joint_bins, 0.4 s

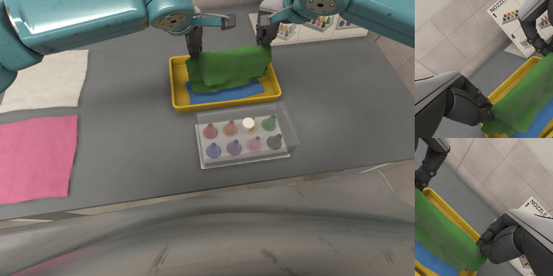R joints 73 51 -68 118 47 -81 61, 508 -207 187, 0 0 -100, 100 4 0, 0, tips 9 51 120, 20 52 124, 4 63 124. L joints 85 12 -84 97 45 -82 81, 512 -42 186, -1 -10 -100, -99 11 0, 0, tips 14 -39 125, 21 -50 125, 1 -51 125. Torso joints 333. Base. Head -9 66. Camera 118 -9 545, 40 -6 -91, -15 -99 0

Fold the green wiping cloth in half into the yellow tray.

127 129 128 131 127 128 129 0 128 128 128 128 128 128 128 128 128 127 128 128 131 127 127 130 0 128 128 128 128 128 128 128 128 128 128 128 128 128 128 128
